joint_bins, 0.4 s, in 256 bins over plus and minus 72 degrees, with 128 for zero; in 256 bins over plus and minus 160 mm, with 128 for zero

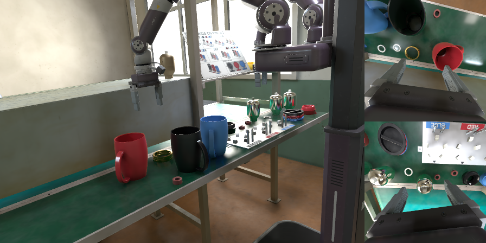R joints 16 39 24 101 1 16 -30, 415 -290 984, 1 0 -100, -22 98 0, 94. L joints 42 45 20 78 0 36 -42, 403 499 1016, 0 0 -100, 0 100 0, 94. Torso joints 869. Base. Camera -446 1026 1197, 75 -61 -25, -65 -76 -9

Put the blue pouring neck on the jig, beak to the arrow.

103 135 131 124 128 121 142 247 128 128 128 128 128 128 128 255 128 128 128 128
